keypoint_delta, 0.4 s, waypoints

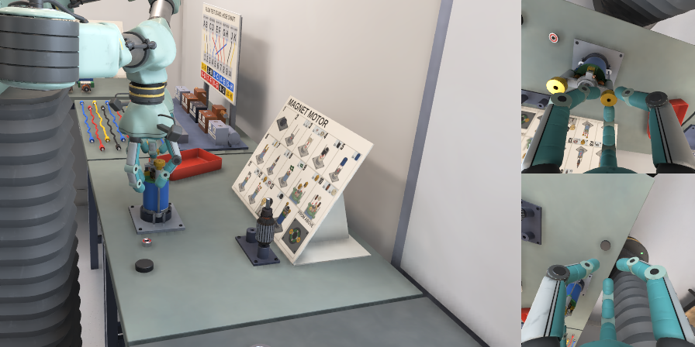R -178 378 912, 0 100 0, -98 0 -20, 30, tips 0 -23 147, 20 11 147, -19 11 146. L -217 414 1193, 1 100 0, -91 1 41, 26, tips 0 20 145, 17 -12 146, -20 -9 145. Base. Camera 1378, 3 36 93, 100 -8 0

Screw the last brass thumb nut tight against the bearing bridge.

R499500501506499500497500498t500501499i500500500m501500500 L501500500494500474501501527t500501500i500500500m501500500 B500500500
